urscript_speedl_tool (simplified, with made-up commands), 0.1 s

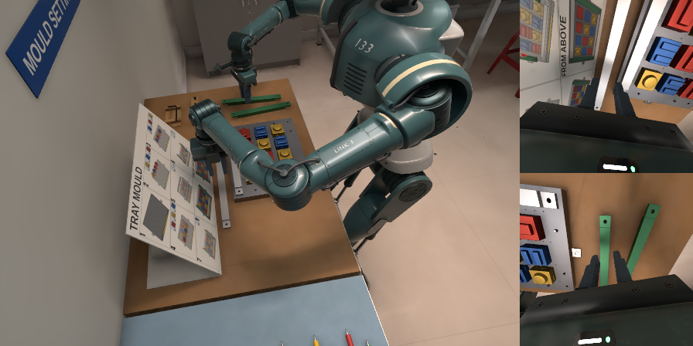R -97 754 1008, 0 100 -1, -47 1 88, 26. L -167 738 647, 0 100 -1, 99 0 17, 29. Base. Camera 832, -5 76 65, 100 6 0

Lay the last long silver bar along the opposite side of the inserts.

right: speedl(in_tool([-0.097, 0.176, 0.009, -0.01, -0.03, 0.97]), a=5)
right: rq_move(195)
left: speedl(in_tool([0.021, 0.000, 0.021, 0.00, 0.00, 0.00]), a=5)
left: rq_move(188)
set_base([0.000, 0.000, 0.00])
